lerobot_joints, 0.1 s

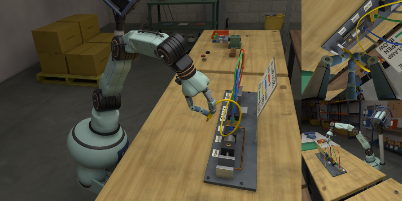R joints 44 18 56 33 82 -63, 532 -296 210, 45 14 -88, 83 31 47, 9, tips 0 -16 147, 10 5 147, -10 5 146. Torso joints 59. Base. Camera 639 -1170 706, -30 84 -46, 95 30 -8
{"j1.pos": 44.2, "j2.pos": 18.0, "j3.pos": 56.1, "j4.pos": 33.5, "j5.pos": 81.6, "j6.pos": -63.2, "grip.pos": 7, "thumb_x.pos": 0.0, "thumb_y.pos": -15.5, "thumb_z.pos": 147.0, "index_x.pos": 10.0, "index_y.pos": 4.9, "index_z.pos": 146.5, "middle_x.pos": -10.5, "middle_y.pos": 4.9, "middle_z.pos": 146.4, "t1.pos": 59.5, "forward.pos": 0.0, "left.pos": 0.0, "turn_left.pos": 0.0}

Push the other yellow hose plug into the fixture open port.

{"j1.pos": 43.0, "j2.pos": 16.1, "j3.pos": 68.5, "j4.pos": 43.9, "j5.pos": 67.7, "j6.pos": -68.3, "grip.pos": 0, "thumb_x.pos": 0.0, "thumb_y.pos": -15.7, "thumb_z.pos": 147.1, "index_x.pos": 1.0, "index_y.pos": 4.0, "index_z.pos": 142.7, "middle_x.pos": -1.4, "middle_y.pos": 4.1, "middle_z.pos": 142.6, "t1.pos": 59.5, "forward.pos": 0.2, "left.pos": 0.0, "turn_left.pos": 0.0}
